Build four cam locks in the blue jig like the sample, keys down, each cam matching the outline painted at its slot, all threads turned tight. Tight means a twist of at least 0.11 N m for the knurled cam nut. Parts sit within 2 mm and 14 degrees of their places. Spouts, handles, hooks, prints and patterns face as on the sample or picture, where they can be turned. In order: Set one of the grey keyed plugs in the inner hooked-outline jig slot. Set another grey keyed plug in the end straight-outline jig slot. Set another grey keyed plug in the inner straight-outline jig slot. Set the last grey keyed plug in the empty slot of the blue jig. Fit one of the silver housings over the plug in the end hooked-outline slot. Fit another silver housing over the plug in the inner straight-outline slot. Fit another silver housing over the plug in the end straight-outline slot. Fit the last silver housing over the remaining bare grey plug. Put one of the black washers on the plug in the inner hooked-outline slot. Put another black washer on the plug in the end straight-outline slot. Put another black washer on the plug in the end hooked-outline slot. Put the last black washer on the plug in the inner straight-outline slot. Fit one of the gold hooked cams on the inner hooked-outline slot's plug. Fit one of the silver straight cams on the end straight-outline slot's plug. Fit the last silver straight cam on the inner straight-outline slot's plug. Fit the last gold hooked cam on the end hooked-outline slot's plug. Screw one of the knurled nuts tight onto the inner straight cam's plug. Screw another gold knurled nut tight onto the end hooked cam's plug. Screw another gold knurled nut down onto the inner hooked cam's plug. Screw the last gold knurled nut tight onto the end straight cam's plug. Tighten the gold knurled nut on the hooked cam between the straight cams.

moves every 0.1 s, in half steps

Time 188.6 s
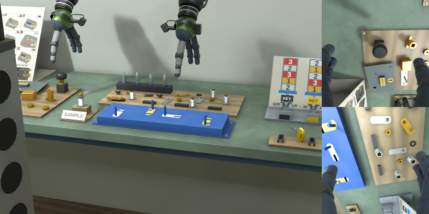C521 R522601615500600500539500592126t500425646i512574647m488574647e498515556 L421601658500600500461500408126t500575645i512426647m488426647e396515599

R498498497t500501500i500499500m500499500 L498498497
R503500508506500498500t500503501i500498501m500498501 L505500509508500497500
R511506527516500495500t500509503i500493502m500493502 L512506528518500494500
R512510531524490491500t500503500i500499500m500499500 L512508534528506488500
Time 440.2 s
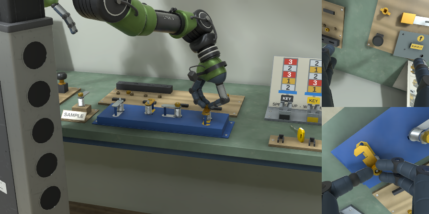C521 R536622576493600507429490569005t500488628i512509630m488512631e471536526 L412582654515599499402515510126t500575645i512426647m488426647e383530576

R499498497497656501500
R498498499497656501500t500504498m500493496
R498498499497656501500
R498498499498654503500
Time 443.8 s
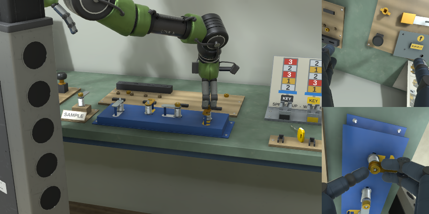C521 R536622576501600491510491401018t500482629i512517630m488517630e463535529 L412582654514599499402515510126t500575645i512426647m488426647e383530576

R499498504504352501500
R499498502503352502500
R497498501502350501500
R497498498502350501500
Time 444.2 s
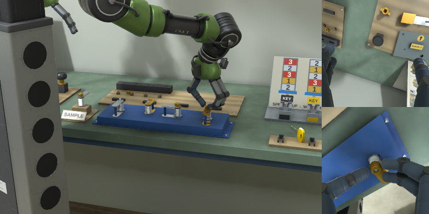C521 R536622576506600494571491430018t500482629i512517630m488517630e471537533 L412582654514599499402515510126t500575645i512426647m488426647e383530576

R497498498502352501500
R497498498501352503500
R497498498499352502500
R498500499499352502500
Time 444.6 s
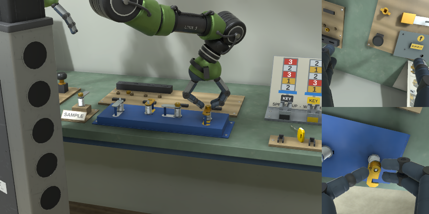C521 R536622576509600501599491512018t500482629i512517630m488517630e478538535 L412582654514599498402515510126t500575645i512426647m488426647e383530576

R498500499499352502500
R498498499499354502500
R497498498499352502500
R498498496499352502500
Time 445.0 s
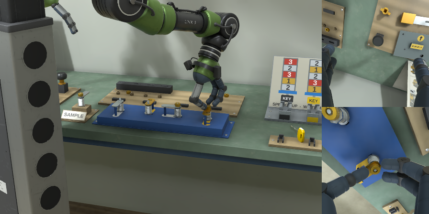C521 R537622576506600507569491571018t500482629i512517630m488517630e480538536 L412582654514599498402515510126t500575645i512426647m488426647e383530576

R498498496499352502500
R499500497500352500500
R499498497500352500500
R499498497500352500500
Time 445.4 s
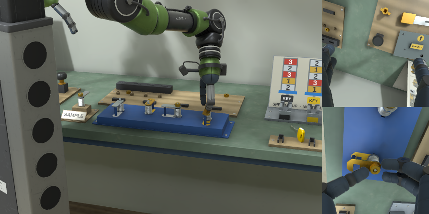C521 R537622576499600510498490600018t500482629i512517630m488517630e477538532 L412582654514599498402515510126t500575645i512426647m488426647e383530576

R501498496498352499500
R501498498499352497500
R501498498499352497500
R501498498499366497500
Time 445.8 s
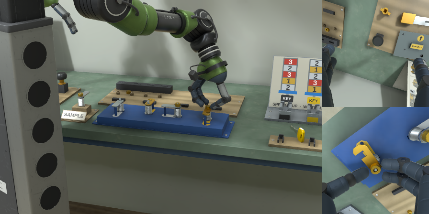C521 R537622576493600506428490569018t500482629i512517630m488517630e471536526 L412582654514599498402515510126t500575645i512426647m488426647e383530576

R501498498499388497500
R501500498501424498500
R501500498501456498500
hold
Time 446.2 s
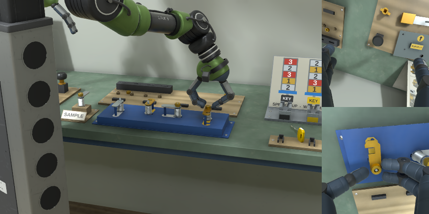C521 R537622576491600502404491525018t500482629i512517630m488517630e467535522 L412582654514599499402515510126t500575645i512426647m488426647e383530576

hold
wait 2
Rt500502500i500498500m500498500
R499502502t500502499i500499500m500499500
Rt500503500i500497500m500497500
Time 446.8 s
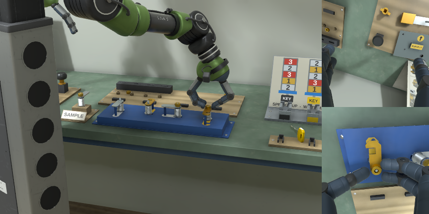C521 R537622576492600502403491523015t500483629i512516630m488516630e467535522 L412582654514599499402515510126t500575645i512426647m488426647e383530576

Rt500505500i500495500m500495500
hold
Rt500505500i500495500m500495500
Rt500501500i500495500m500495500
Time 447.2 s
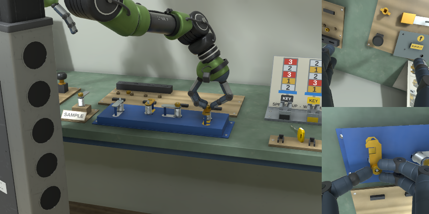C521 R537622576492600502403491523007t500488630i512511631m488512631e467535522 L412582654514599498402515510126t500575645i512426647m488426647e383530576

Ri500499500m500499500
Rt500503497i500499498m500498498
Rt500507496i500498498m500498498
Rt500507496i500497498m500497498
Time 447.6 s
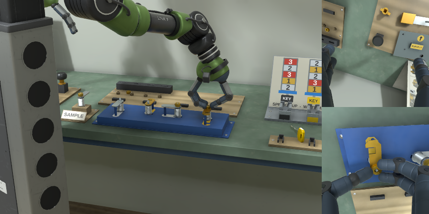C521 R537622576491600502403491523006t500488629i512511630m488511630e467535522 L412582654514599499402515510126t500575645i512426647m488426647e383530576

R501498498500504500500i500496498m500496498
R499498497500526500500
R499500497500556500500t500504498
R498500499500590500500m500495497
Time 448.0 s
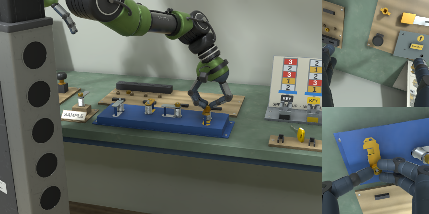C521 R537622576492600504408491539005t500489628i512511630m488512631e468535523 L412582654514599499402515510126t500575645i512426647m488426647e383530576

R498500499500618500500
R498500499498636499500
R498500499497644501500
R498500499497648501500
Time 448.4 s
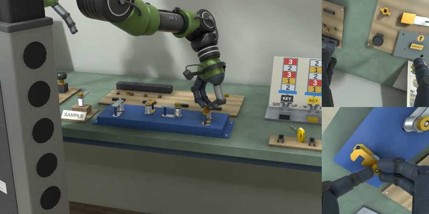C521 R536622576496600509455490589005t500489628i512511630m488512631e473537528 L412582654514599499402515510126t500575645i512426647m488426647e383530576

R498500499497648501500
R498500499497648501500
R498498499498648503500
R498498499498648503500
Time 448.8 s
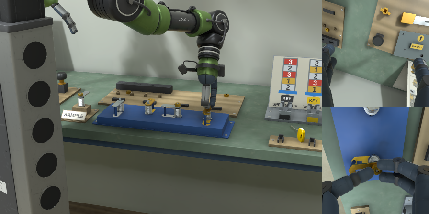C521 R536622576503600509532490594005t500489628i512511630m488512631e478538534 L412582654514599498402515510126t500575645i512426647m488426647e383530576

R498498499498648503500
R498498499499648502500
R498498499499648502500t500504499i500496498m500494497
R498498499499648502500
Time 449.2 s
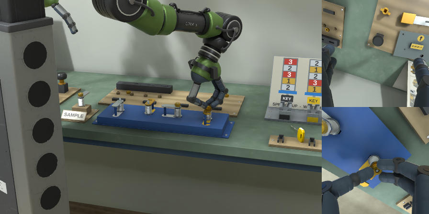C521 R536622576508600505589491544005t500489629i512511630m488512631e480538536 L412582654514599498402515510126t500575645i512426647m488426647e383530576

R497498501499648502500
R497500501499648502500
R497500501501646503500
R497498501501632503500
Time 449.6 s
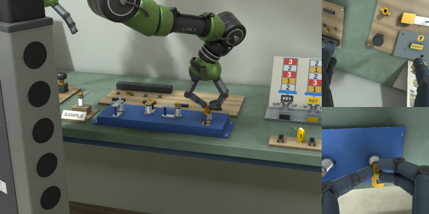C521 R536622577509600497595491469005t500489629i512511630m488512631e476538535 L412582654514599498402515510126t500575645i512426647m488426647e383530576

R498498499501612503500t500503499i500497498m500495497
R498498499501574503500t500501499i500499499m500498499
R500496500502542501500t500499500i500501500m500501500
Rt500498500i500502500m500502500
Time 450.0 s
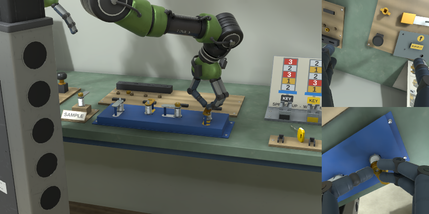C521 R536622577506600495576492435006t500489629i512511630m488513631e472537534 L412582654514599498402515510126t500575645i512426647m488426647e383530576

Rt500496500i500504500m500504500
Rt500495500i500505500m500505500
R498500499t500495500m500503500
Ri500503500
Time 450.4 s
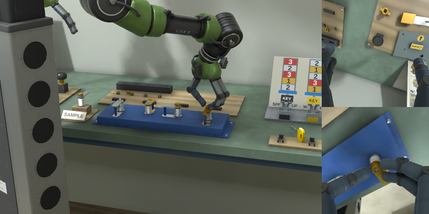C521 R536622577506600495574493433016t500483629i512516631m488517631e472537533 L412582654514599498402515510126t500575645i512426647m488426647e383530576

hold
Rt500501500i500499500m500499499
R498502499502500504500t500503499i500498499m500498499
R497504498506500506500t500503500i500497500m500496500
R497504498506500506500t500504500i500495500m500495500
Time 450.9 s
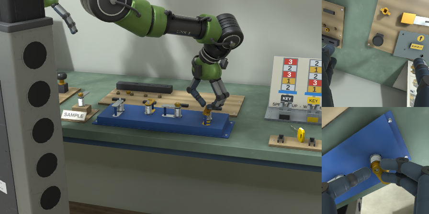C521 R536622576504600497574495433012t500485629i512515630m488514631e472537534 L412582654514599498402515510126t500575645i512426647m488426647e383530576

Rt500504500m500495500
Rt500504501i500495500m500495500
Rt500499500i500501500m500495500
Rt500501500i500499500m500499500
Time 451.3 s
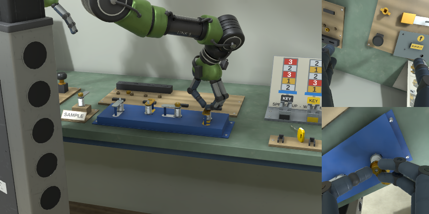C521 R536622576503600498574496433007t500486630i512512631m488510631e472537534 L412582654514599499402515510126t500575645i512426647m488426647e383530576

Rt500506496i500495497m500496497
Rt500511493i500491496m500494496
R500500500500504500500t500509494i500492496
R500500500500528500500t500509494i500491495m500494496
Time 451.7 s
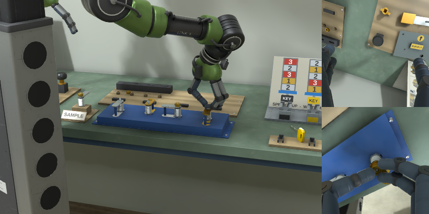C521 R536622576503600498574496432002t500491626i512512631m488509630e472537534 L412582654514599498402515510126t500575645i512426647m488426647e383530576

R500502500500556500500m500493496
R499502502500580500500i500490494
R499502502500592500500t500507497m500493496
R499502502500598500500t500508496i500489494m500492496
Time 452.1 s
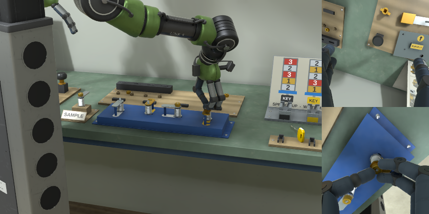C521 R536622577501600496541496409002t500491626i512512631m488509630e468536533 L412582654514599499402515510126t500575645i512426647m488426647e383530576

R499502502500598500500i500488493m500492495
R499502502500600500500t500509495
R499502502500600500500t500510495i500487493m500492495
R500502500501600498500
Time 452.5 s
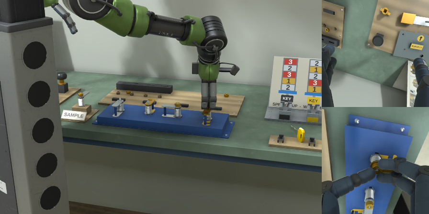C521 R536622577499600496490495401002t500492626i512512631m488508630e462535529 L412582654514599499402515510126t500575645i512426647m488426647e383530576

R498502499501600498500
R498502499501600498500t500510494i500486492m500491495
R498502499501594498500
R499502502503570499500
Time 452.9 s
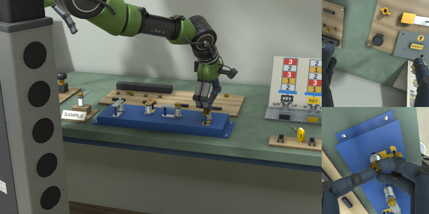C521 R537622577498600496443495418002t500491626i512512632m488508630e459534525 L412582654514599498402515510126t500575645i512426647m488426647e383530576

R497502501
hold
hold
R497502501500504500500
